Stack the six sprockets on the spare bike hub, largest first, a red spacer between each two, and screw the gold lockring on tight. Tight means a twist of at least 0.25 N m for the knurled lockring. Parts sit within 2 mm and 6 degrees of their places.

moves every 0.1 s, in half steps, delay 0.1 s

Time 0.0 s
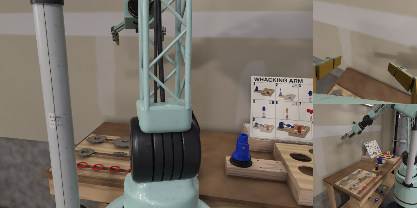C516 R479512553492556583599500510176e502399387

hold
B500498500
B500493500
B500487500
B500480500
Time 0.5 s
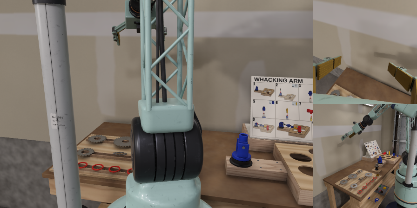C516 R482513553492556583600500510176e504399386

B500473500
B500466500
B500460500
B500456500
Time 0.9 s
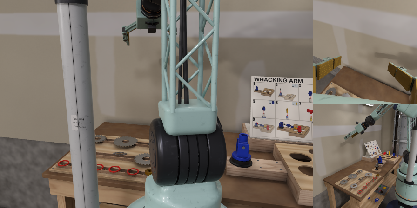C516 R496513550492556583600500510176e518399383

B500451500
B500446500
B500442500
B500439500
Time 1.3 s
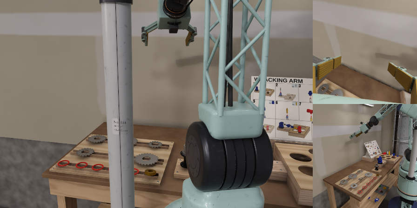C516 R518513545492556583600500510176e541399379

B500436500
B500434500
B500433500
B500432500
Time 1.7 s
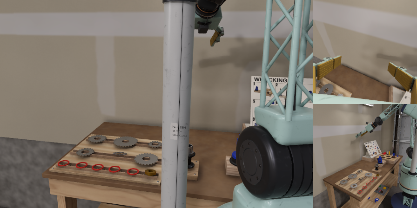C516 R546512539492556583599500510176e569399373

B500432500
B500432500
B500433500
B500435500
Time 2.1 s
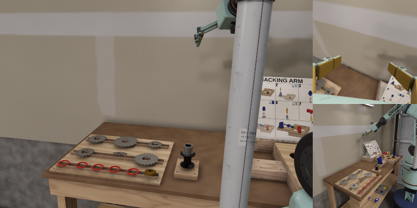C516 R575512533492556583599500510176e598399367

B500438500
B500442500
B500445500
B500449500
